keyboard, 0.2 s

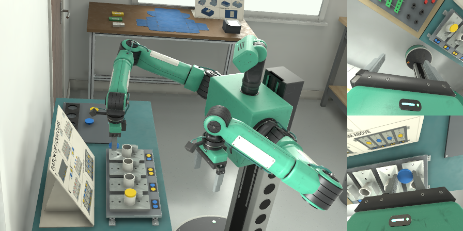R -122 1114 1581, 0 100 1, -13 -1 99, 42. L 208 891 1138, 0 100 0, -45 0 89, 110. Camera 1228, 6 51 86, 99 -12 0

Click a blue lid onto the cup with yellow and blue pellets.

R> d20 r8 s43 x10
